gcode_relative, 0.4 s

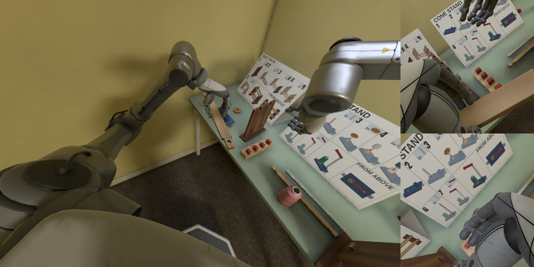R 609 -128 281, 72 38 -59, -9 -78 -61, 29, tips 15 28 134, 25 74 135, 6 73 135, -12 75 132. L 538 138 251, -10 -7 -99, -60 80 0, 30, tips 15 -28 134, 25 -75 135, 7 -75 135, -11 -75 131. Base. Head 23 49. Camera 128 31 613, 61 26 -75, 39 -92 0

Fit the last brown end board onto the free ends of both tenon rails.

T1 G91 G1 X21.0 Y13.9 Z-5.9 A14.5 B2.6 C-23.1 S30.1
T2 G91 G1 X0.0 Y0.0 Z0.0 A0.0 B0.0 C0.0 S15.3
